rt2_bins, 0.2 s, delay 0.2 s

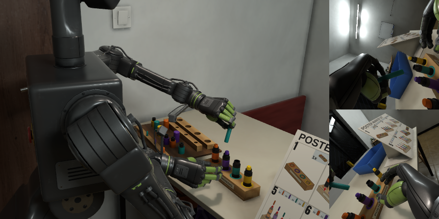R 441 87 846, 92 26 -28, 27 -96 -1, 32, tips 15 23 124, 23 70 126, 6 71 126, -10 40 66, -21 39 60. L 544 147 939, 66 -42 -62, 9 86 -49, 4, tips 17 -31 106, 19 -55 108, 6 -45 64, -10 -43 58, -21 -42 52. Base. Camera -63 -747 1405, 35 87 -36, 93 -37 2

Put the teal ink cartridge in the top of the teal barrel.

0 128 128 128 128 128 128 169 128 128 128 128 128 128 128 128 128 128 128 128 128 128 128 126 117 129 138 109 108 252 128 128 128 128 128 128 128 128 128 128 128 128 128 128 128 128 128 128
